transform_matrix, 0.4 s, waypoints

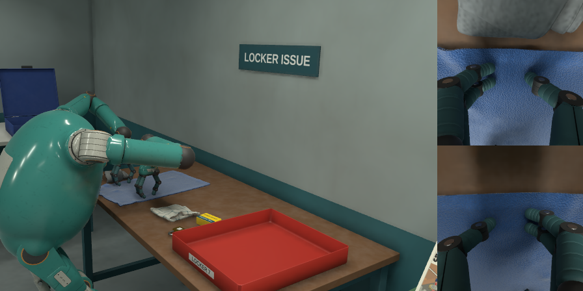R 381 11 819, -2 0 -100, -99 -13 2, 40, tips 0 -29 145, 12 28 147, -12 28 147. L 351 225 819, -2 1 -100, 99 12 -2, 40, tips 0 29 145, 12 -28 146, -12 -28 147. Base. Camera -395 -1654 1472, 55 80 -23, 83 -56 3
right matrix: 0.127 -0.992 -0.016 0.381 -0.992 -0.127 0.003 0.011 -0.005 0.015 -1.000 0.819; gripper: 0.040; thumb: 0.000 -0.029 0.145; index: 0.012 0.028 0.147; middle: -0.012 0.028 0.147
left matrix: -0.118 0.993 -0.021 0.351 0.993 0.118 0.009 0.225 0.012 -0.020 -1.000 0.819; gripper: 0.040; thumb: 0.000 0.029 0.145; index: 0.012 -0.028 0.146; middle: -0.012 -0.028 0.147
base: 0.000 0.000 0.000

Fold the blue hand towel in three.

right matrix: 0.128 -0.992 -0.021 0.382 -0.992 -0.128 0.001 0.012 -0.004 0.021 -1.000 0.816; gripper: 0.031; thumb: 0.000 -0.025 0.145; index: 0.012 0.023 0.147; middle: -0.012 0.023 0.147
left matrix: -0.118 0.993 -0.031 0.353 0.993 0.118 0.006 0.226 0.010 -0.030 -0.999 0.816; gripper: 0.030; thumb: 0.000 0.024 0.145; index: 0.012 -0.023 0.146; middle: -0.012 -0.023 0.147
